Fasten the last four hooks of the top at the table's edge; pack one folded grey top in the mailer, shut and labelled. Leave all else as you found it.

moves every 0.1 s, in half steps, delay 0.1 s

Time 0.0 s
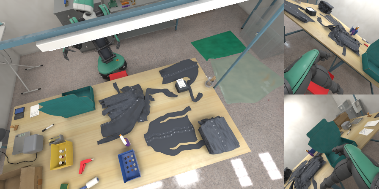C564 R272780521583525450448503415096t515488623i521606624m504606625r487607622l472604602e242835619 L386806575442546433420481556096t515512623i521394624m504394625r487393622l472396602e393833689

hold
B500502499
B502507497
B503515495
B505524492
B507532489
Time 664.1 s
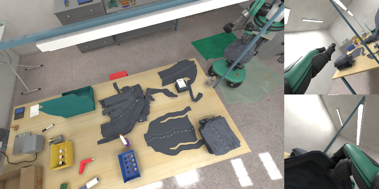C564 R731758501461562433469422446007t515526624i521548625m503548623r488547622l473549609e747800612 L801776454444571457556571543000t564405579i523420605m505416611r487421606l468432591e926760499

B499495502
Rm501489493 B499497501
B499497501
B499494504
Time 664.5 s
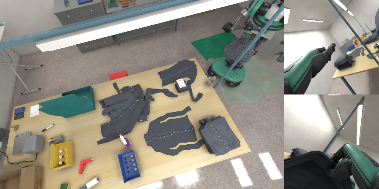C564 R731758502461562432469422446007t515526624i521548625m504548623r488547622l473549609e746800614 L801777456445571456556571543000t564405579i523420605m505416611r487421606l468432591e925760502

B498489506
B496485509
B495480511
B495476513
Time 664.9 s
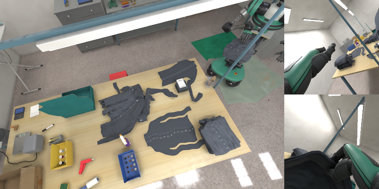C564 R730758503462562432470422445007t515526624i521548625m504548623r488547622l473549609e743800615 L801777458445571456555571544000t564405579i523420605m505416611r487421606l468432591e925760506

B494472515
B493469517
B492466520
B492462521
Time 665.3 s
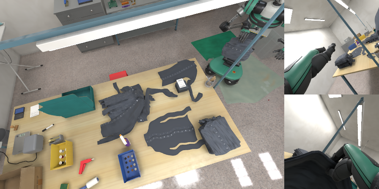C564 R728758508465562430472422444007t515526624i521548625m504548623r488547622l473549609e737800620 L800777465447571453553571547000t564405579i523420605m505416611r487421606l468432591e922760519

B491458523
B491455525
B490452527
B490449529
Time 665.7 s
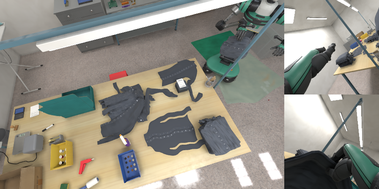C564 R725758513468562429475422443007t515526624i521548625m504548623r488547622l473549609e726800627 L799777475449571451551571549000t564405579i523420605m505416611r487421606l468432591e917760537

B489446530
B489444531
B488442532
B488441533
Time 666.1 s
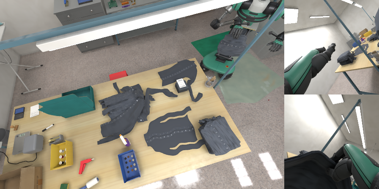C564 R718758522475562426480422441007t515526624i521548625m504548623r488547622l473549609e711800634 L796777490454571446546571554000t564405579i523420605m505416611r487421606l468432591e909760561

B487439534
B487437535
B487436536
B488435536
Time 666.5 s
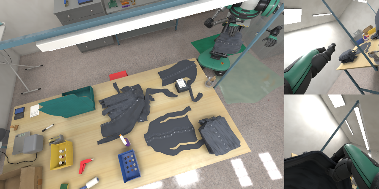C564 R711758530482562424486422439007t515526624i521548625m504548623r488547622l473549609e693800641 L792777506459571442541571558000t564405579i523420605m505416611r487421606l468432591e897760587

B487435536
B487434537
B487435537
B487435536
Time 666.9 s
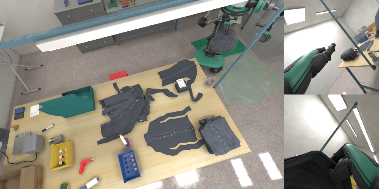C564 R703758538490562423492422438007t515526624i521548625m504548623r488547622l473549609e673800647 L785777523466571438535571562000t564405579i523420605m505416611r487421606l468432591e882760613

B487435536
B487436535
B488437535
B488439534
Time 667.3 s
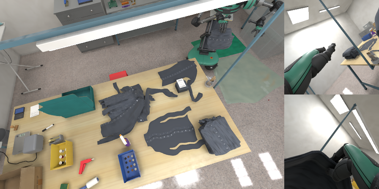C564 R693758546498562422499422438007t515526624i521548625m504548623r488547622l473549609e653800651 L777776538472571435528571565000t564405579i523420605m505416611r487421606l468432591e864760638

B488440534
B488442532
B488444531
B489447529
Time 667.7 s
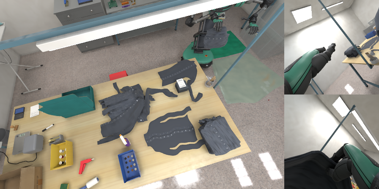C564 R685758551504562422504422438007t515526624i521548625m504548623r488547622l473549609e634800652 L769777550478571433523571567000t564405579i523420605m505416611r487421606l468432591e846760660

B490450528
B490453527
B490455525
B491458523
